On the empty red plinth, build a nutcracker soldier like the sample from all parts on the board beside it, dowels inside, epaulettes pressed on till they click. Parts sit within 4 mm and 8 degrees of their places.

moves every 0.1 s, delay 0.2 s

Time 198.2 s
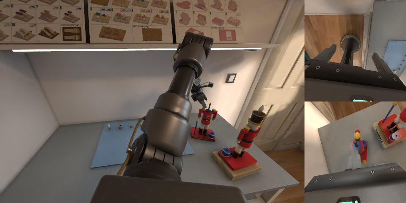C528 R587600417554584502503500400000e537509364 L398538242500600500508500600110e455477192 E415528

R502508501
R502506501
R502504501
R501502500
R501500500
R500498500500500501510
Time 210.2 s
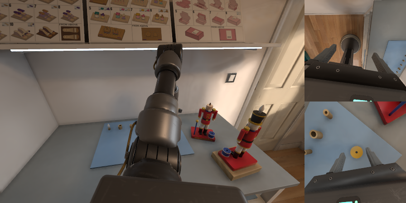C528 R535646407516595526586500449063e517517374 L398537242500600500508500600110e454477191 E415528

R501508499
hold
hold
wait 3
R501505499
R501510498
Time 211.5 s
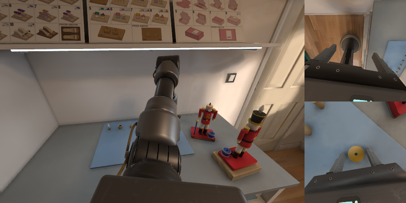C528 R535657407516595526586500450063e516528380 L398537242500600500508500600110e454477191 E415528

R500499500500500500490
R500500500500500500490
R500498500500500500490
R500489499
R502477498
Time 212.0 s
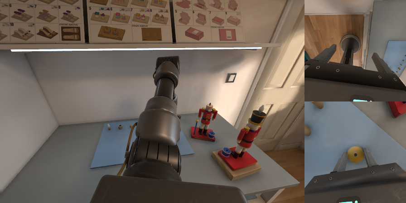C528 R535657407516595526586500450049e516529380 L398537242500600500508500600110e454477191 E415528

R511465493500502500500
R520459488500504501500
R530454487500506501500
R537450490500507500500
R537444499500509500500
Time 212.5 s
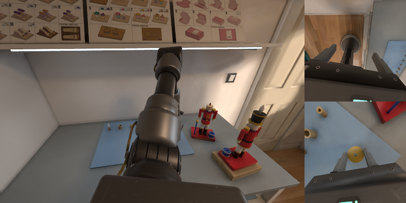C528 R539645405516595526585500448049e518517375 L398538242500600500508500600110e455477191 E415528

R534439506500511500500
R533438508500512500500
R535438507500514500500
R540443507500515500500
R545446509500515500500
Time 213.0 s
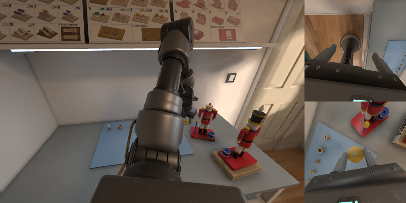C528 R556617404520595524576501434049e520498360 L398537242500600500508500600110e454477191 E415528

R545452510500513500500
R542458511500512500500
R537466509499509499500
R532475508500506499500
R521490505500504499500
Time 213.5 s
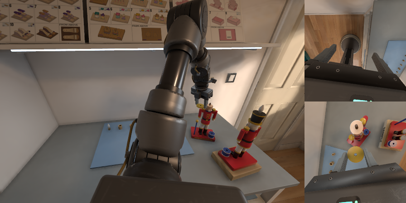C528 R577590409524595518558501418049e525491351 L398537242500600500508500600110e454477191 E415528

R510504503
R503509501
R500506500
hold
R500500499
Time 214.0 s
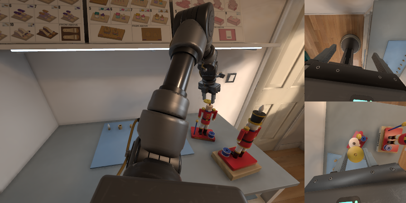C528 R587586411526595516552500415049e529493352 L398537242500600500508500600110e454477191 E415528

hold
R500500500
hold
hold
hold
